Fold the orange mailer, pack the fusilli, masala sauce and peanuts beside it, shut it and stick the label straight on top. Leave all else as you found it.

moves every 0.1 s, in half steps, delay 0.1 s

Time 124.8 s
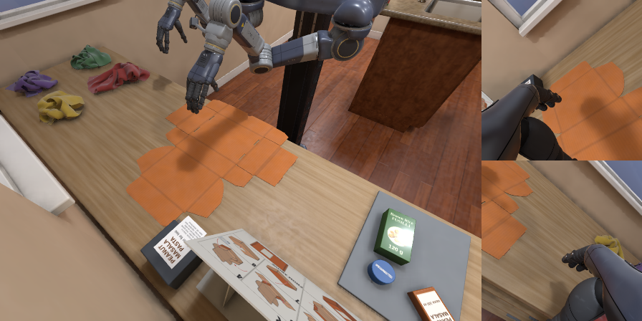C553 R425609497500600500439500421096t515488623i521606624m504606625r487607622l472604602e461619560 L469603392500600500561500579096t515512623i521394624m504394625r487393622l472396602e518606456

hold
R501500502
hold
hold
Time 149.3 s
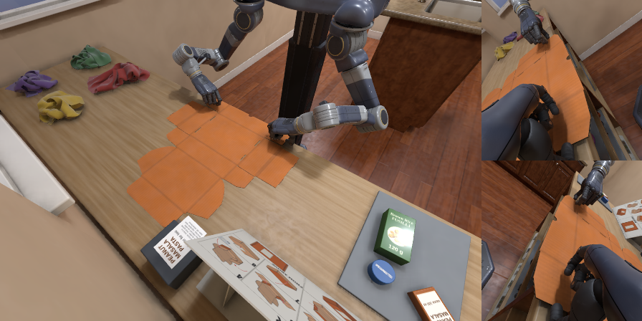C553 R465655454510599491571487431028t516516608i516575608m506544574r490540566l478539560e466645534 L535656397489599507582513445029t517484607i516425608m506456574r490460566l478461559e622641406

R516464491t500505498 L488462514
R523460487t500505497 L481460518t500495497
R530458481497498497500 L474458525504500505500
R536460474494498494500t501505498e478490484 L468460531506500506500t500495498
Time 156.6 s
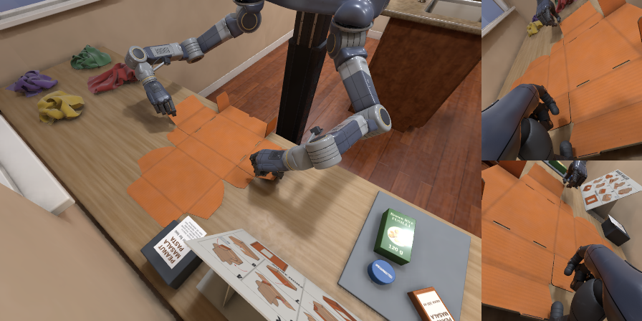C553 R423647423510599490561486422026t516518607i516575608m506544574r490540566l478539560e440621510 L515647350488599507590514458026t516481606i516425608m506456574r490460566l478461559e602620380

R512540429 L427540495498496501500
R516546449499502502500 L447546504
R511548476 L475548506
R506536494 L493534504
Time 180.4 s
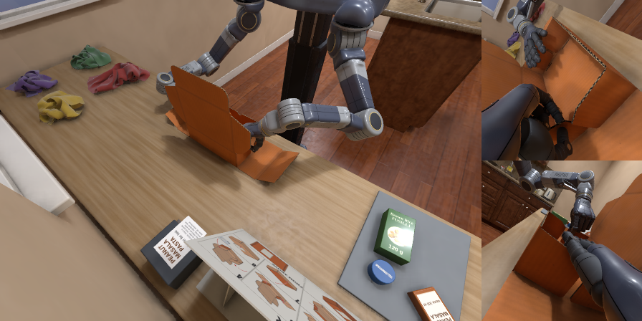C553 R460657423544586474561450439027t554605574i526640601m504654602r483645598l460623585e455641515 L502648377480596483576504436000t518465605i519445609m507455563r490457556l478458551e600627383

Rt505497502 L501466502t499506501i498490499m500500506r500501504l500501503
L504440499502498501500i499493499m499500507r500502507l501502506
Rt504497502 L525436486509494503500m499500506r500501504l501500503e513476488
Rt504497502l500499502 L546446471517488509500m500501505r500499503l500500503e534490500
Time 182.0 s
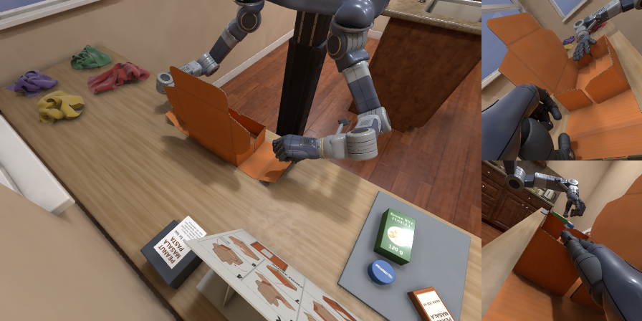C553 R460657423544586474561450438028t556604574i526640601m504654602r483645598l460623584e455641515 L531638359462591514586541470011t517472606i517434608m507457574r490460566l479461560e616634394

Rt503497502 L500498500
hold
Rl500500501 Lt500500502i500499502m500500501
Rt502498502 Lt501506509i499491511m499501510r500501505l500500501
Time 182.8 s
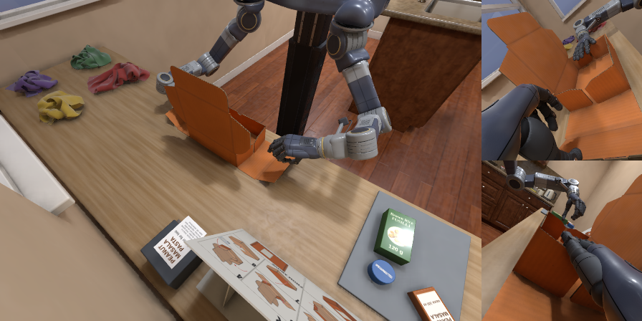C553 R460657423544586474561450439028t556604575i526641601m504654602r483645598l460624584e455641515 L531638359462591514586541469076t518502625i519401625m504421623r488435617l478451599e616634394

Lt497511498i502494499m500476502r500465506l492446505
Rt504498501l500498502 Li501497499m500488499r500485498l499475494
Rt504497501 Lr500493498l500491496
Rt504497501i500499500 Lm500496500
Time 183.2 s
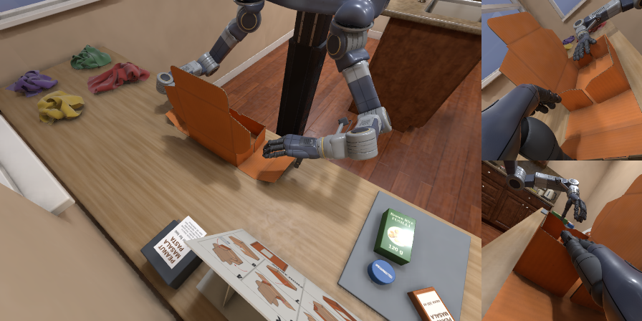C553 R460657423544586474561450439029t558603574i526641601m504654602r483645598l460623585e455641515 L531638359462591514586541469096t515512623i521396625m504395625r488395622l472398604e616634394

Ri501503496l500499502
Lr500499500
Rt500499502
Rt500499502l499499501
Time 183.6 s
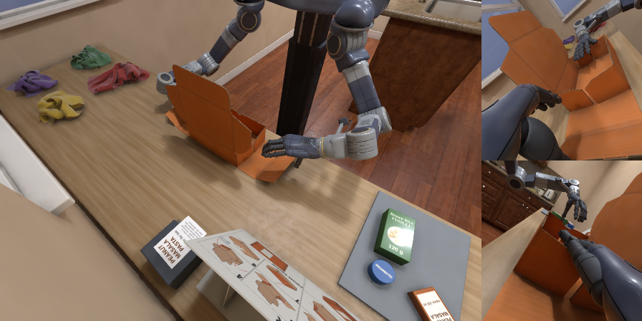C553 R460657423544586473561450439030t559602574i527641601m504654602r483645598l461623585e455641515 L531638359462591514586541469096t515512623i521396625m504394625r488393621l472397603e616634394

R503514503504500499500t500499502i500503496l499499501
Ri500499500 L501514502502498506500t500494502i501500500r500505500l500502501
Rt502498502i500503496l499499501 L499538504505498515500t500488503i500503501m500502500e500528527
Rt500498502 L493546511506500521500t500496501m500503500r500503500e495538537
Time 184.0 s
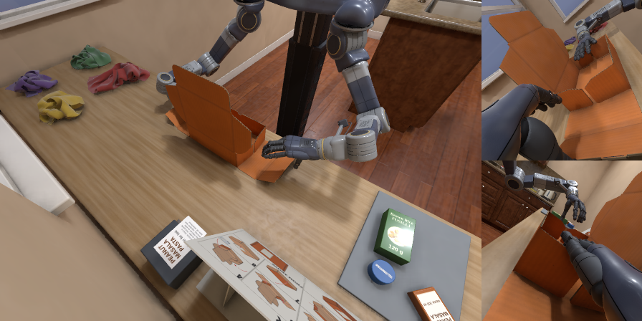C553 R460657423544586474561450438027t555604575i526639603m504654602r483645598l460623585e455641515 L530642360457589515584546471096t515507625i521398626m504394625r488397621l472400605e616637397

R505514503 L479532521507500523500t500494501m500501500r500501500
Rt501499501 L471514528509500522500t500486502i500506502m500504501
Rt503498501i500499500 L468502531508500519500t500499500i500498499m500501500r500504500l499500500
Rt504498501i500503496 L473490527505502517500t500497501i500499500m500502500l499500500
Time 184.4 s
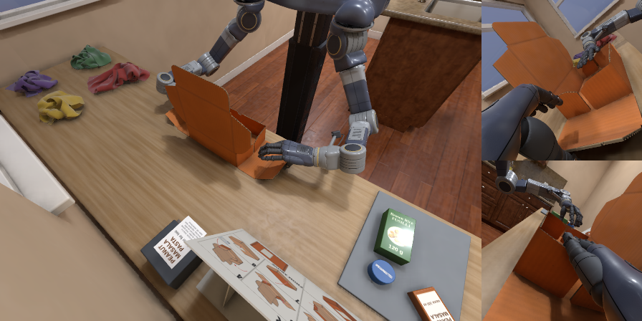C553 R460657423544586474561450438028t553604574i526640601m504654602r483645598l460624585e455641515 L525646365443580520575560474082t515497626i521402627m504398626r488399621l472402605e613645404

L485476519504504513500t500512498i500496499r500499500l500498499
Rt505498501 L491464513502508508500t500510498
Rt505498501 L491456513502510506500t501510498
Rt505498501 L486450517501512504500l500498499
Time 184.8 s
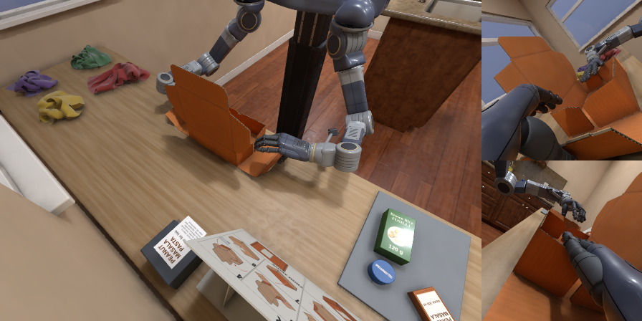C553 R460657423544586474561450438028t554604574i526641600m504654602r483645598l460624585e455641515 L522638368438575525569566472096t515510624i521398626m504398626r488398621l472401605e611645403

Ri500499500 L479446521501512504500e495476468
Rt503498502i501503496 L473442527503514503500
Ri501503496 L465444536504516505500t500498501
Rt503498502 L455450543502518506500t501495502
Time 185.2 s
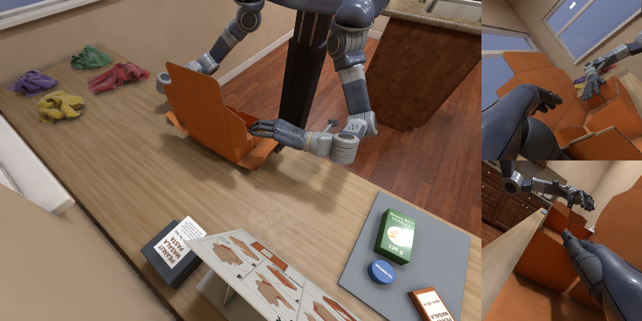C553 R460657423545586474561450438028t556604574i526640601m504654602r483645598l460624585e455641515 L516626374440573533564569466096t514516622i521398626m504398626r488398621l472399604e608640396

L448458547501518504500t501492503
L442470551503516503500t501490503e468486476
Rt503498502i500503496 L442482551503514503500t501491502
Rl499498501 L451494544501510502500t501492502
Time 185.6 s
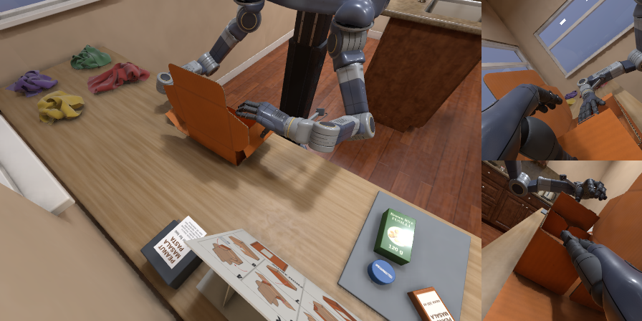C553 R460657423544586474561450438028t557604574i527640601m504654602r483645598l460624584e455641515 L504619385443571541558570459096t515510623i521398626m504398626r488398621l472399604e601636391

L460504535t501493501
Rt501498502l500498501 L470514526
L477524522t500497500
Rl500501500 L482532516t500502499
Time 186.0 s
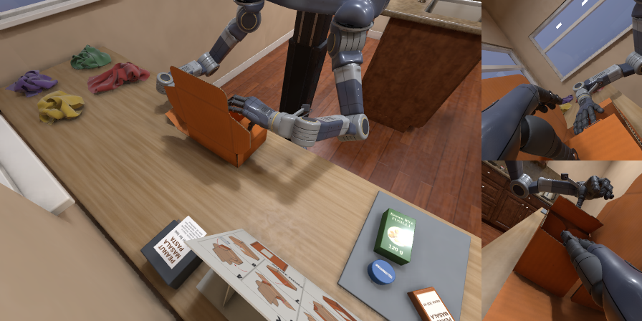C553 R460657423545586474561450438028t555604574i526640601m504654602r483645598l460622585e455641515 L497622391444571542557570458089t515503625i521398626m504398626r488398621l472399604e597638392

Rt503498502 L488536510t499508496
Rt502498502l500500501 L495532506e500508508
Rt503498501l500497504 L499520502t499507498
Rl500496504 L506496494t500504499
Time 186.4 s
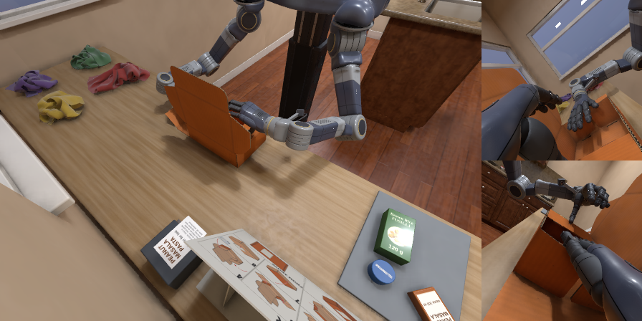C553 R460657423544586474561450438028t554604575i526640601m504654602r483645598l460624584e455641515 L496627392444571542557570457094t515507622i521398626m504398626r488398621l472399604e597640394

L520466483t500503500
Rt502498502l500497502 L540458467
Rl500498502 L561472452
Rl500497503 L573500444501502502500t500500501e530490497
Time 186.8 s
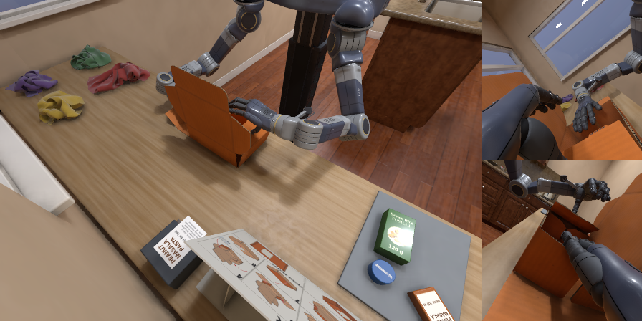C553 R460657423545586474561450438028t554604574i526641601m504654602r483645598l460621586e455641515 L504621386444571542557570458096t515510622i521398626m504398626r488398621l472399604e600637391

Rl500498502 L571530445503502503500t500499501e529500506
Rt502499501 L561552452504500505500t500498501e521510514
L547564463504500505500t500497501
Rt503498501l500500501 L527562479506500506500
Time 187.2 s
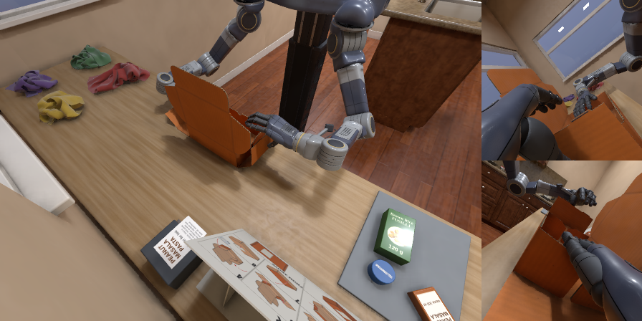C553 R460657423545586474561450438028t554604574i526641601m504654602r483645598l460620587e455641515 L517631375441568544554573459095t515508624i521398626m504398626r488398621l472399604e605639394

Rt504498501 L506546498507500508500
Rt505497501 L490522509507500510500
Rl500500501 L484496515507500510500
L479474519507500510500
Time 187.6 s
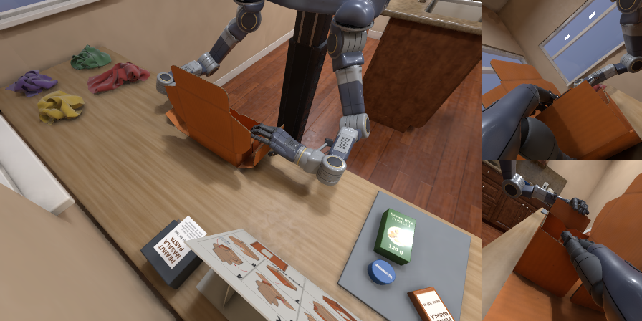C553 R460657423544586474561450438028t555604574i526641601m504654602r483645598l461621587e455641515 L517637375437561547549579463094t515507624i521398626m504398626r488398621l472399604e603643398

Rt503498502i500499500l499500500 L473462523507500510500
Rt505497501i500503496l499500500 L466460527507500510500
Rt503498502 L461466531509500510500e486506502
Rl499500500 L470476526507500508500
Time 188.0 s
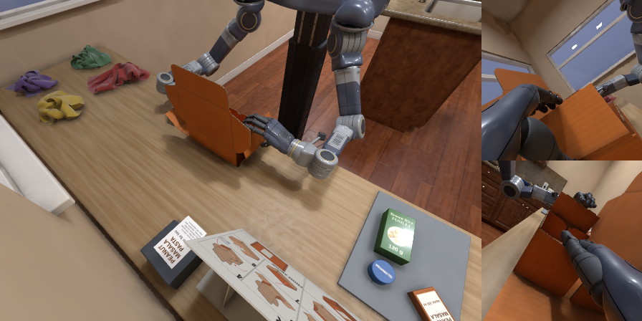C553 R460657423544586474561450438028t557604574i526640601m504654602r483645598l460624584e455641515 L509628382432552551542585469095t515508624i521398626m504398626r488398621l472399604e600645399

L486490515504500505500
Rt501498502 Lt500498501
hold
Ri500499500l499498502
